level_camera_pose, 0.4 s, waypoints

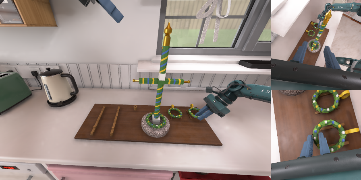R 342 409 411, -54 84 4, 5 -2 100, 17. L -53 -26 383, 70 70 14, 20 0 -98, 44. Base. Head 0 31. Camera 461, 0 51 86, 100 0 0
R585602353446584504505498600017 L487494346570570514520500402044 B500500500 E500500

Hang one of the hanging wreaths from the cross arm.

R561593332424560524500464593000 E500499
